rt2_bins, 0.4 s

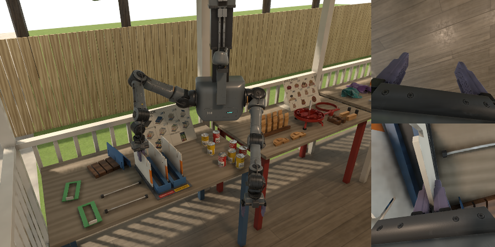R 392 -500 949, 0 0 -100, 52 -86 0, 10. L 675 126 775, 0 0 -100, 0 100 0, 94. Base. Camera 1784 -166 1872, -89 -4 -44, -2 100 -4

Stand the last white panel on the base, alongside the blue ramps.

0 128 128 122 128 128 128 178 128 128 128 128 128 128 0 128 128 128
